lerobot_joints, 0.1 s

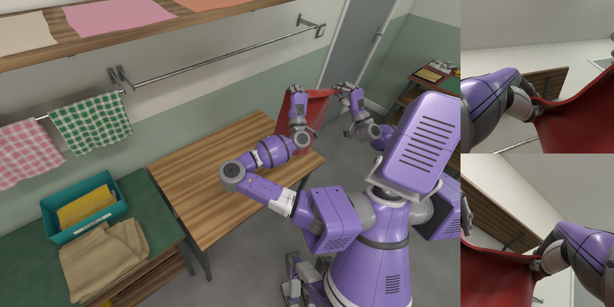R joints 100 42 -65 129 -27 -59 89, 545 -27 530, 93 37 -7, 8 0 100, 0, tips 16 40 124, 21 52 126, 6 51 127, -13 47 122. L joints 111 60 -76 134 -25 -69 93, 548 149 531, 99 -8 -9, -9 1 -100, 0, tips 16 -45 122, 21 -57 126, 3 -52 124, -12 -50 122. Torso joints 438. Base. Camera -215 527 1052, 65 -10 -75, -13 -99 2
{"right_j1.pos": 100.2, "right_j2.pos": 41.8, "right_j3.pos": -65.1, "right_j4.pos": 128.8, "right_j5.pos": -27.3, "right_j6.pos": -58.9, "right_j7.pos": 89.2, "right_grip.pos": 0, "right_thumb_x.pos": 16.5, "right_thumb_y.pos": 40.1, "right_thumb_z.pos": 124.5, "right_index_x.pos": 21.4, "right_index_y.pos": 51.8, "right_index_z.pos": 126.1, "right_middle_x.pos": 6.2, "right_middle_y.pos": 51.1, "right_middle_z.pos": 126.8, "right_ring_x.pos": -12.6, "right_ring_y.pos": 46.7, "right_ring_z.pos": 121.8, "left_j1.pos": 111.0, "left_j2.pos": 59.6, "left_j3.pos": -76.0, "left_j4.pos": 134.2, "left_j5.pos": -25.2, "left_j6.pos": -68.5, "left_j7.pos": 92.8, "left_grip.pos": 0, "left_thumb_x.pos": 15.6, "left_thumb_y.pos": -44.9, "left_thumb_z.pos": 122.5, "left_index_x.pos": 20.6, "left_index_y.pos": -57.2, "left_index_z.pos": 125.6, "left_middle_x.pos": 3.2, "left_middle_y.pos": -52.1, "left_middle_z.pos": 123.8, "left_ring_x.pos": -12.4, "left_ring_y.pos": -49.7, "left_ring_z.pos": 121.8, "t1.pos": 438.1, "forward.pos": 0.0, "left.pos": 0.0, "turn_left.pos": 0.0}

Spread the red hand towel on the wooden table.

{"right_j1.pos": 100.1, "right_j2.pos": 42.0, "right_j3.pos": -65.1, "right_j4.pos": 128.9, "right_j5.pos": -27.4, "right_j6.pos": -58.9, "right_j7.pos": 89.3, "right_grip.pos": 0, "right_thumb_x.pos": 20.3, "right_thumb_y.pos": 79.0, "right_thumb_z.pos": 102.4, "right_index_x.pos": 18.4, "right_index_y.pos": 26.3, "right_index_z.pos": 112.9, "right_middle_x.pos": 4.7, "right_middle_y.pos": 36.7, "right_middle_z.pos": 118.7, "right_ring_x.pos": -12.6, "right_ring_y.pos": 47.4, "right_ring_z.pos": 121.8, "left_j1.pos": 111.1, "left_j2.pos": 59.4, "left_j3.pos": -76.0, "left_j4.pos": 134.3, "left_j5.pos": -25.2, "left_j6.pos": -68.6, "left_j7.pos": 92.6, "left_grip.pos": 0, "left_thumb_x.pos": 20.2, "left_thumb_y.pos": -75.2, "left_thumb_z.pos": 104.5, "left_index_x.pos": 19.1, "left_index_y.pos": -34.3, "left_index_z.pos": 115.3, "left_middle_x.pos": 4.7, "left_middle_y.pos": -45.1, "left_middle_z.pos": 120.0, "left_ring_x.pos": -12.4, "left_ring_y.pos": -50.3, "left_ring_z.pos": 121.8, "t1.pos": 438.1, "forward.pos": -3.4, "left.pos": 33.1, "turn_left.pos": -1.7}
